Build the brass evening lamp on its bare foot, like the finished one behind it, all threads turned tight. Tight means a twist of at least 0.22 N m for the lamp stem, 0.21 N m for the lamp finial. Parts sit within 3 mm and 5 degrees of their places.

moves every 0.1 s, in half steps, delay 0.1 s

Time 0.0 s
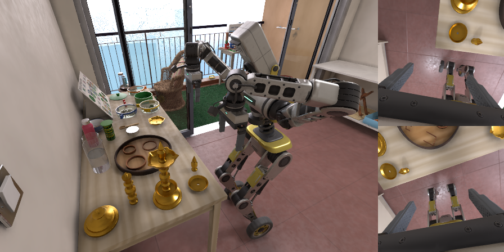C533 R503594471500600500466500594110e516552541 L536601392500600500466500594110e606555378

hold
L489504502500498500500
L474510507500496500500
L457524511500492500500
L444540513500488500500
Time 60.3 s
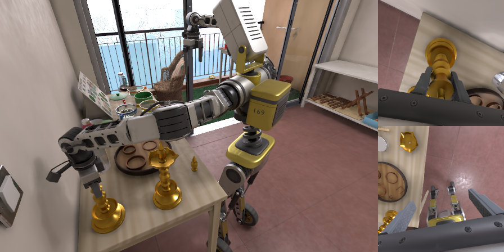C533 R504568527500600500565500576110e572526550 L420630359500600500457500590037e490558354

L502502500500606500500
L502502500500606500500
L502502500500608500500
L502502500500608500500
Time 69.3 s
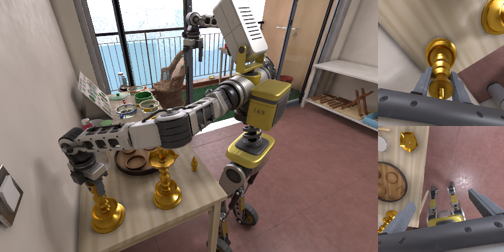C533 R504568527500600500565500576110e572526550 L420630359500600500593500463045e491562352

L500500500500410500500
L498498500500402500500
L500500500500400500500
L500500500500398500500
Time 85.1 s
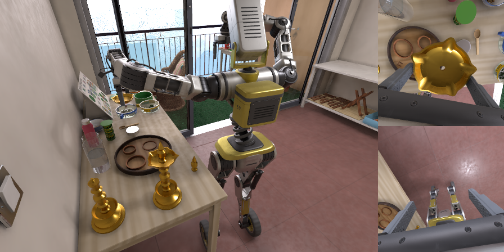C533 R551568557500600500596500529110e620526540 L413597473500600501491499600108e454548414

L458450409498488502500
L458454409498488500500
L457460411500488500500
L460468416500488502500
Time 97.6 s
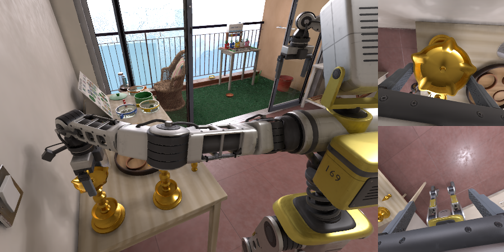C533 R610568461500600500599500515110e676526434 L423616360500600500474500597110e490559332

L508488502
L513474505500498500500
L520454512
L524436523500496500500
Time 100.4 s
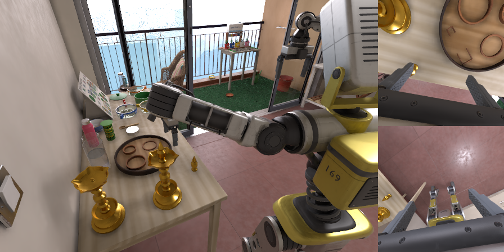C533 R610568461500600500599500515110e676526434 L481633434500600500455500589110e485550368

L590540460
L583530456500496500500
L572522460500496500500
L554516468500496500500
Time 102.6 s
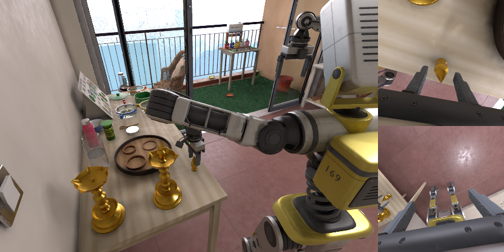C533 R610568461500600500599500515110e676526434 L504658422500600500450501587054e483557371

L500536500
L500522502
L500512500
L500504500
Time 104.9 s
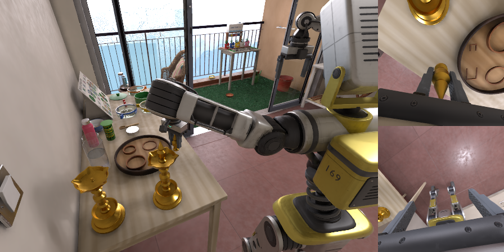C533 R610568461500600500599500515110e676526434 L481630423500600500418500558031e488544359

L421428467500464502500
L421434459500466500500
L420440451500466500500
L422448441500464502500
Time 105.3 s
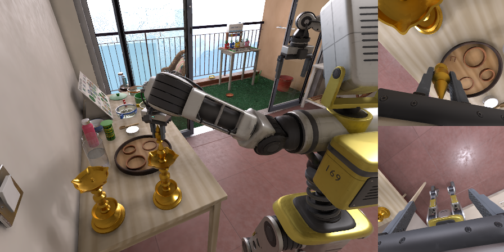C533 R610568461500600500599500515110e676526434 L462613415500600501405500532031e492538351

L424456433500464502500
L425462427498466500500e511492486
L428468422498466500500e506496489
L431476418500464500500e503500486
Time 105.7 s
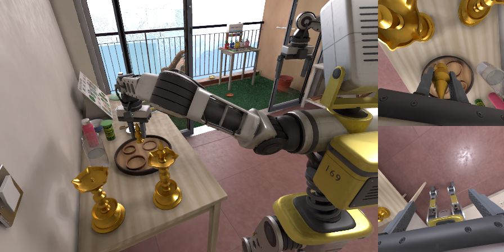C533 R610568461500600500599500514110e676526434 L446604401501600500400500506031e494537347

L432482414500464502500
L435488409500464502500
L440494408500466500500
L444500407500466500500
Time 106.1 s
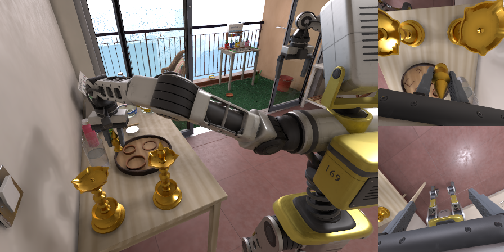C533 R610567461500600500599500515110e676526434 L433601384500600501402500482031e493538345

L450506408498464500500
L460508418498464502500
L473512435498466502500
L486516460500472502500
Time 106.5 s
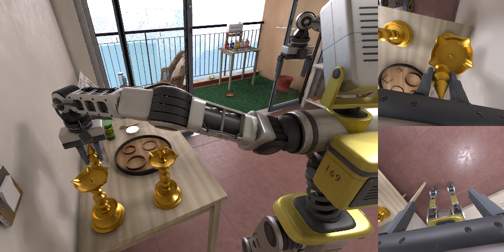C533 R610568461500600500599500515110e676526434 L421603364500600500411500454031e491544343

L494518480500480500500
L499512494498488500500
hold
L500498500500500500500
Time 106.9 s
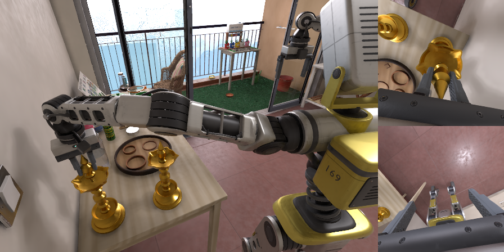C533 R610568461500600500599500515110e676526434 L420606360500600500418500443031e490545342

hold
hold
hold
L502504502502500502500
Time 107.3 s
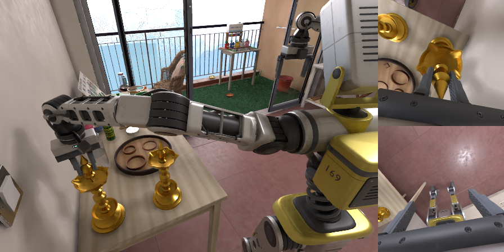C533 R610568461500600500599500515110e676526434 L420606360500600500418500443031e490546342

L502508502503500505500
L500510500503500505500
L500510500
L500510500
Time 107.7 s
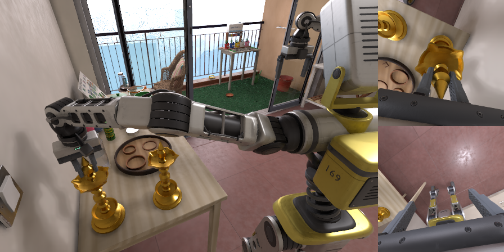C533 R610567461500600500599500515110e676526434 L420608360497600502418499443031e491545340

L500510500
L500508500
hold
L500500500500500500500
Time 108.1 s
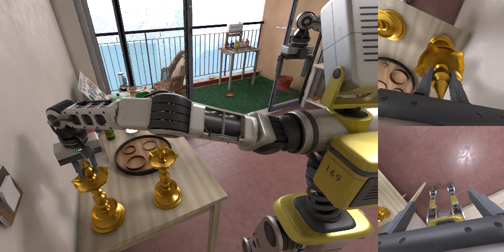C533 R611568461500600500599500515110e676526434 L420609360497600502418499443031e491546340

hold
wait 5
L500502500
L500506500
L500508500
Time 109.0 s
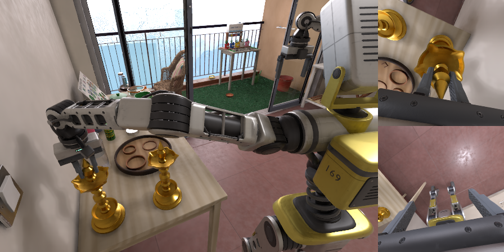C533 R610568461500600500599500515110e676526434 L420609360497600502418499443031e491545340

hold
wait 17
L500500500
L500492500
L502492500497500495500
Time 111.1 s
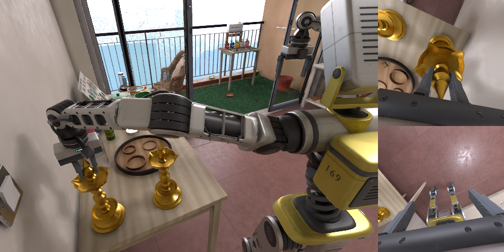C533 R610568461500600500599500515110e676526434 L420609360497600502418499443031e491545340

L504492499497500495500
hold
hold
hold
L500500500498500500500
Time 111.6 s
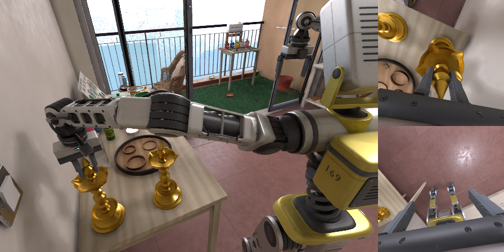C533 R610567461500600500599500515110e676526434 L421608360499600501418500443031e491546341

L500502500
L500506500
L500506500
L500508500
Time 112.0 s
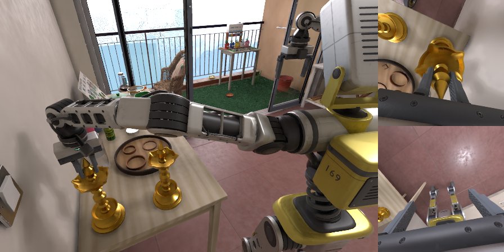C533 R610567461500600500599500515110e676526434 L420609360500600500418500443031e490546341

L500508500
L500506500
hold
hold
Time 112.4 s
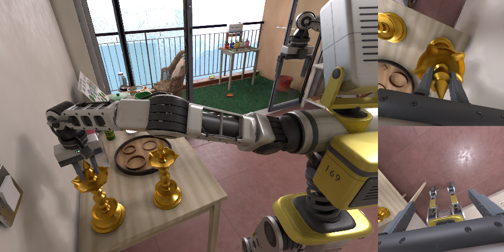C533 R610567461500600500599500515110e676526434 L420610359500600500418500443031e490547341

L502498502500530500500
L502498502500560500500
L502500502500586500500
L502500502500602500500
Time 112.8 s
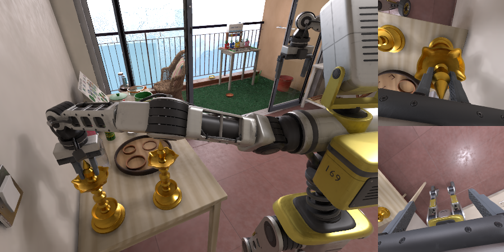C533 R610567461500600500599500515110e676526434 L420610360500600500405500469031e490548341

L502500500500610500500
L502500500500612500500e500508492
L502500502500612500500
L502500502500612500500
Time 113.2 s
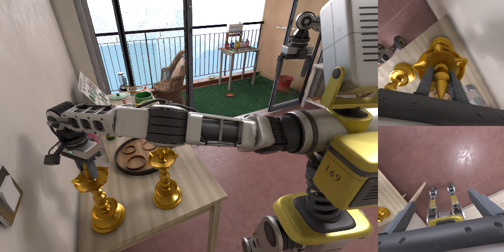C533 R610567461500600500599500515110e676526434 L420610360500600500411500547031e489550338

L502500502500612500500
L502500500500612500500
L502500500500610500500
L502500500500610500500e501506496
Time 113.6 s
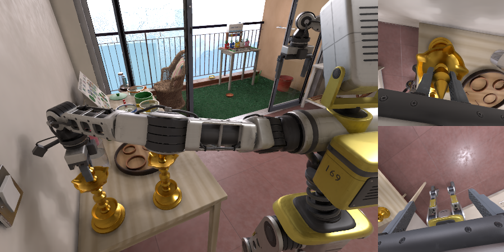C533 R610568461500600500599500515110e676526434 L420610359500600500483500599031e489554336

L502500500500612500500
L502500500500612500500
L502500500500612500500
L502500500500610500500
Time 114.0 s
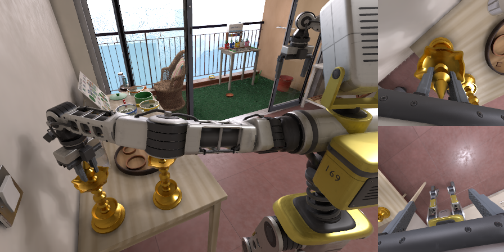C533 R610567461500600500599500515110e676526434 L420610359500600500561500579031e489556335

L502500500500610500500
L502500500500612500500e498504498
L502500500500612500500
L502500500500612500500
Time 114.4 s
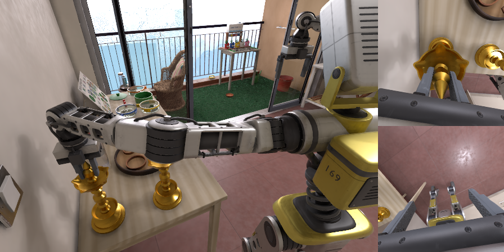C533 R610567461500600500599500515110e676526434 L420610359500600500599500510031e489557335

L502500500500610500500
L502500500500610500500
L502500500500602500500
L502500500500588500500
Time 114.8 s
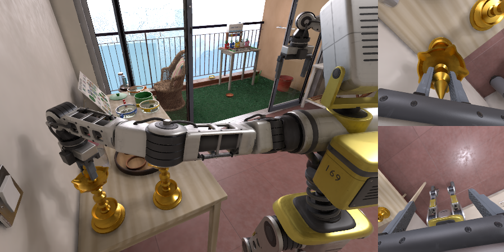C533 R610568461500600500599500515110e676526434 L420610359500600500577500437031e488559335

L502500500500554500500
L502500500500520500500
L502500500500504500500
hold
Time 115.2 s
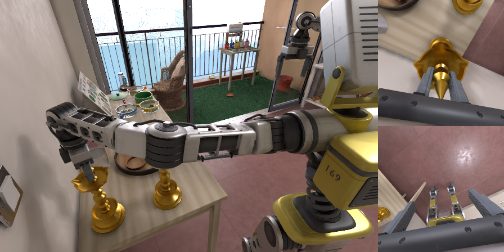C533 R610568461500600500599500515110e676526434 L420610359500600500560500420031e488560334

hold
L502502500500480500511
L502500500500456500500
L502500500500428500500e502486502
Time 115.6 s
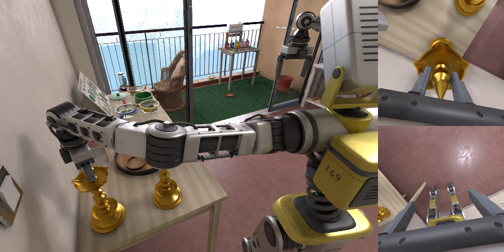C533 R610568461500600500599500515110e676526434 L420611360500600500567500426042e488560334

L500500500500406500500
L500500500500396500500
L500500500500394500500
L500500500500394500500
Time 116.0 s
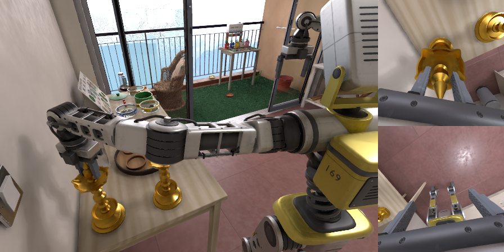C533 R610568461500600500599500515110e676526434 L421610360500600500600500494042e489558335

L500500500500396500500
L500498500500396500500
L500498500500394500500
L500500500500394500500
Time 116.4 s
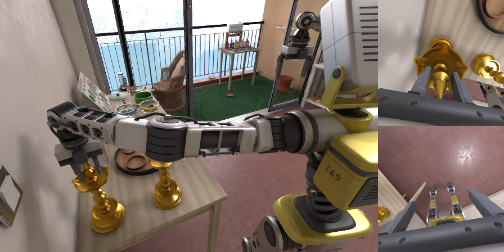C533 R610568461500600500599500515110e676526434 L421610360500600500576500565042e489556335

L500500500500394500500e503486505
L500500500500394500500
L500498500500394500500
L500500500500396500500
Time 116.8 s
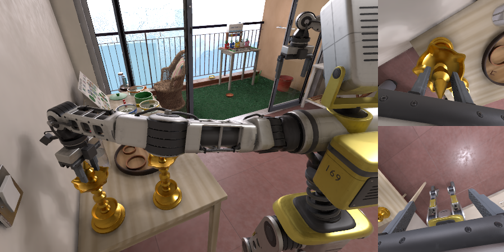C533 R610568461500600500599500515110e676526434 L421610360500600500517500598042e489554336

L500500500502396500500
L500500500500394500500
L500498500500394500500e502486509
L500500500500394500500
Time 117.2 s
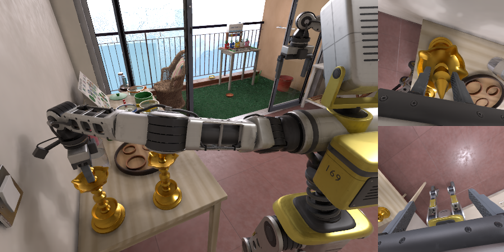C533 R610568461500600500599500515110e676526434 L421610360500600500436500577042e489552337

L500500500500394500500
L500498500500396500500
L500498500500396500500
L500500500500394500500e504484509
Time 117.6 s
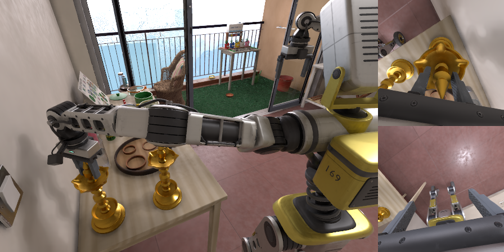C533 R610567461500600500599500515110e676526434 L421610360500600500402500520042e490550338

L500500500502394500500
L500500500500394500500
L500500500500396500500
L500498502500402500500
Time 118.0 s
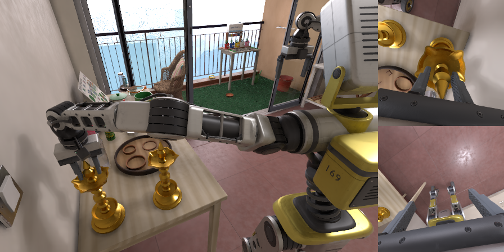C533 R610568461500600500599500515110e676526434 L421610360500600500417500445042e490548340

L500498500500414500500e503484513
L500500500500446500500
hold
hold
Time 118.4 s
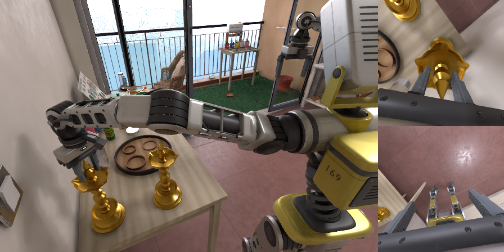C533 R610568461500600500599500515110e676526435 L421610360500600500454500411042e490545343

hold
L500500500500520500460
L500500500500542500460
L500500502500570500469
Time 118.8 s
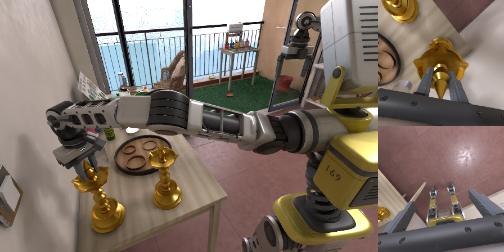C533 R610567461500600500599500515110e676526435 L420610359500600500442500419031e490546342

L502500502500594500500
L502500502500604500500
L502500502500606500500
L502500502500606500500
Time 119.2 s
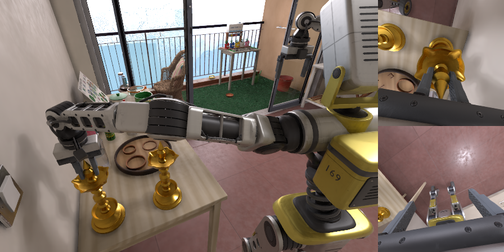C533 R610567461500600500599500515110e676526434 L420610359500600500405500468031e490548340

L502500502500606500500e499508494
L502500502500608500500
L502500502500608500500
L504500503500606500500
